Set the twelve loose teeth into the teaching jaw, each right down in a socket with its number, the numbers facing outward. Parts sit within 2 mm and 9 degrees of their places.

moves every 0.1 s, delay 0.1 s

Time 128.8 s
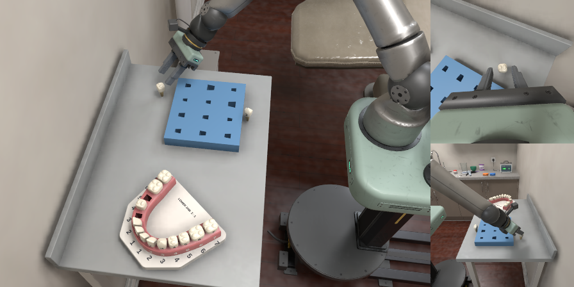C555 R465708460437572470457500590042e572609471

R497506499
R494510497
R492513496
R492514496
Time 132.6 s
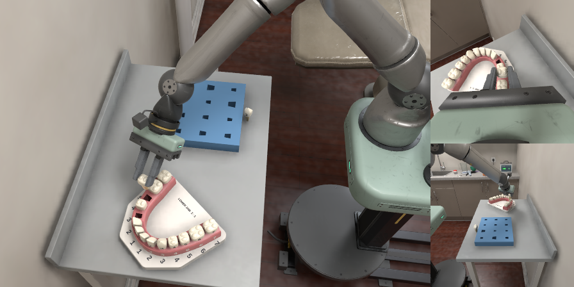C555 R461698363465571440414501551024e550607430

R500511499
R500506500
R500503501
hold
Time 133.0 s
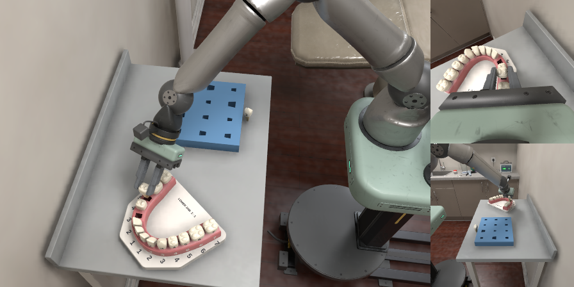C555 R461702362465572440414501551024e548609431

hold
hold
R500502500
R500506500501500500500
R500511500501500499500
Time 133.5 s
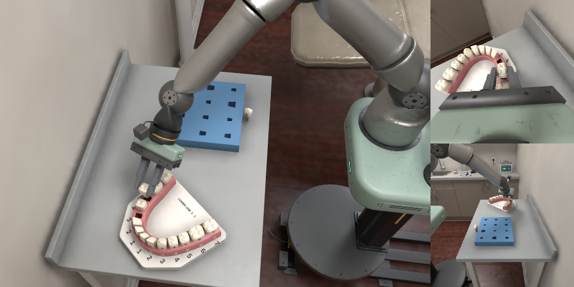C555 R461703362465572440414500551024e548609431

R500514500
R500515501
R500514501
R500510500
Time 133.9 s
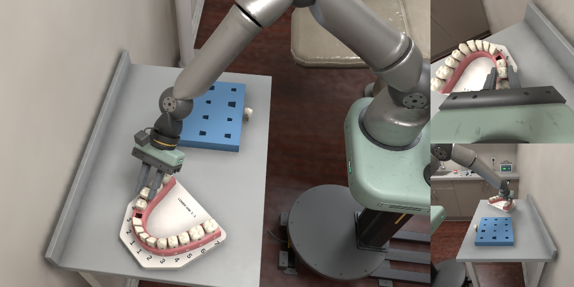C555 R461709363465572440414501551024e545613432

R500506500
R500503500
hold
hold
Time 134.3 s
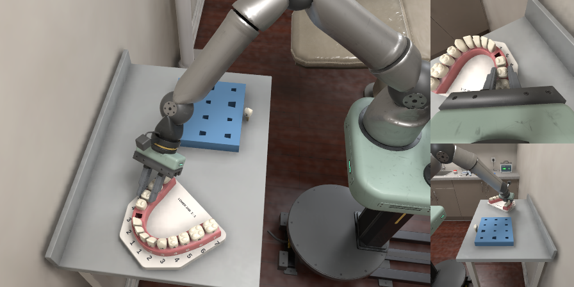C555 R461711363465572440414501551024e544614432

R500500500500500500506
hold
hold
hold
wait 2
